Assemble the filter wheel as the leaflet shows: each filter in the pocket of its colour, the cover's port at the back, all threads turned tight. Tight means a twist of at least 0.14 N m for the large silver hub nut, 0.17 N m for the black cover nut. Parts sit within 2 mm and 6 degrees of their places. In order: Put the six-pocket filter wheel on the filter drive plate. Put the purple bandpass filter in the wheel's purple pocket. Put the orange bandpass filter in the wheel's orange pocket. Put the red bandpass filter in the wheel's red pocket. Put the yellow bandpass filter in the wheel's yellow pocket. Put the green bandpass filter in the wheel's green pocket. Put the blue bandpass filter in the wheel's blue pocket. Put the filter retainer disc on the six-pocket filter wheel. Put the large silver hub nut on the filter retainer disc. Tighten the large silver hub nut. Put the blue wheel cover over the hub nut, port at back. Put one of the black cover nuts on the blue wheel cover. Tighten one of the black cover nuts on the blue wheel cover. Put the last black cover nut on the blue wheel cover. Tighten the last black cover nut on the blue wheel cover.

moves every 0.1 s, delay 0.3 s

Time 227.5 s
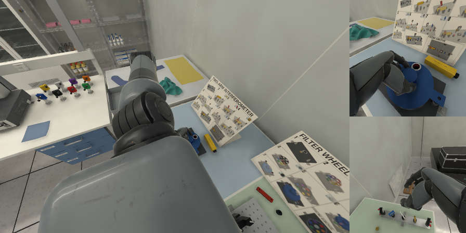C553 R631588119561576522533500406019t517522623i526571625m506544575r487540566e520607138 L524673336550585483482491402026t519483623i526427625m506455563r486457557e471556356 E566553

L500476499
L502478499
L507485498
L512492498
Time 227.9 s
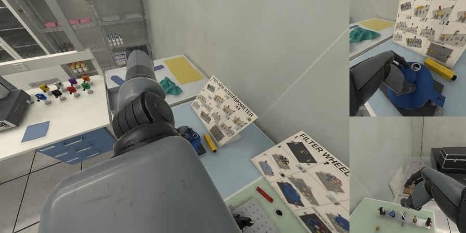C553 R631588119561576521533500406019t517522623i526571625m506544575r487540566e520607138 L523665335550585483483491402025t517483623i526427625m506455563r486457557e467549355 E566553

L509496499
hold
hold
L499499500
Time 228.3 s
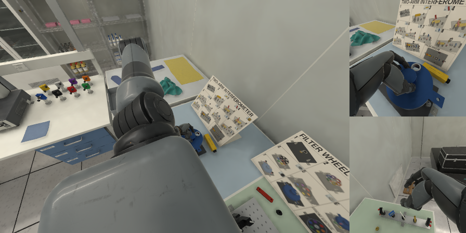C553 R631588119561576522533500406019t517522623i526571625m506544575r487540566e520607138 L527660335550585483483491402025t517483623i526427625m506455563r486457557e466547355 E566553

hold
hold
L495502500503500503500
L490505501505501505500
